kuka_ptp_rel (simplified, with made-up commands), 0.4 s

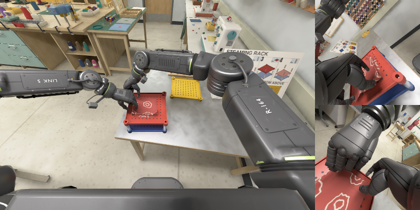R joints 94 2 -103 64 120 -57 -33, 517 122 143, -10 -13 -99, 2 99 -14, 18, tips 13 18 104, 13 61 105, 5 37 62, -8 34 55, -19 34 49. L joints 112 54 -128 114 -45 33 117, 440 124 143, 5 -14 -99, -1 99 -14, 17, tips 13 -18 105, 13 -60 105, 6 -36 63, -8 -34 55, -18 -33 50. Torso joints 702. Base. Head 0 52. Camera 130 2 565, 61 0 -79, 0 -100 0

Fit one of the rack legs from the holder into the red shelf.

R: PTP_REL {A1 4.38, A2 7.61, A3 -2.26, A4 12.81, A5 -3.20, A6 6.84, A7 10.37}
R: GRIP(18.1)
L: PTP_REL {A1 5.17, A2 9.44, A3 0.96, A4 3.82, A5 -10.19, A6 3.44, A7 17.61}
L: GRIP(17.4)
SET_torso({t1 -0.9})
